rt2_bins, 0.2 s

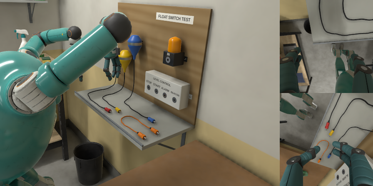R 428 -8 201, 5 -8 -100, 80 60 -1, 31, tips 0 -25 145, 12 24 146, -12 24 146. L 335 285 129, 0 0 -100, 0 -100 0, 126, tips 0 75 145, 12 -74 147, -12 -74 147. Base. Camera 18 -983 545, 46 80 -38, 87 -49 4

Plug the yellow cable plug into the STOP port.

0 137 133 91 124 126 93 190 128 128 128 128 128 128 128 128 128 128 128 128 128 128 128 0 128 128 128 128 128 128 128 128 128 128 128 128
